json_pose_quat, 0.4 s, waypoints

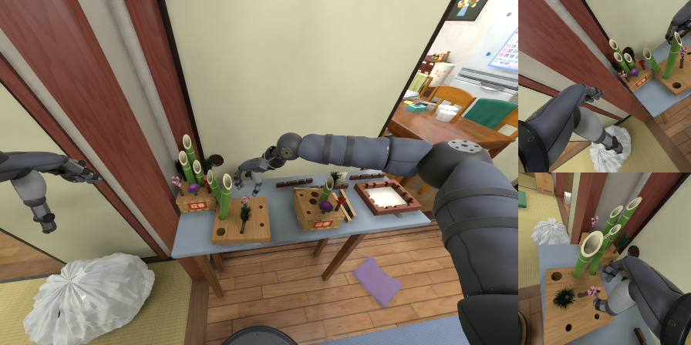R 546 26 163, -15 15 -98, 61 79 3, 42, tips 15 18 125, 24 75 125, 6 75 125, -10 40 66, -21 40 59. L 377 359 332, 0 0 -100, -100 0 0, 96, tips 15 12 123, 21 -106 124, 4 -106 125, -13 -107 122, -28 -104 102. Camera 143 10 601, 74 -4 -67, -5 -100 1
{"right": {"position": [0.546, 0.026, 0.163], "rotation": [0.094, -0.320, -0.942, -0.045], "gripper": 0.042, "thumb": [0.015, 0.018, 0.125], "index": [0.024, 0.075, 0.125], "middle": [0.006, 0.075, 0.125], "ring": [-0.010, 0.040, 0.066], "little": [-0.021, 0.040, 0.059]}, "left": {"position": [0.377, 0.359, 0.332], "rotation": [0.000, -0.707, 0.707, 0.001], "gripper": 0.096, "thumb": [0.015, 0.012, 0.123], "index": [0.021, -0.106, 0.124], "middle": [0.004, -0.106, 0.125], "ring": [-0.013, -0.107, 0.122], "little": [-0.028, -0.104, 0.102]}}

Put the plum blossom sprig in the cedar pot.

{"right": {"position": [0.542, 0.031, 0.135], "rotation": [0.090, -0.320, -0.942, -0.046], "gripper": 0.027, "thumb": [0.015, 0.027, 0.125], "index": [0.024, 0.066, 0.125], "middle": [0.006, 0.068, 0.125]}, "left": {"position": [0.377, 0.360, 0.331]}}
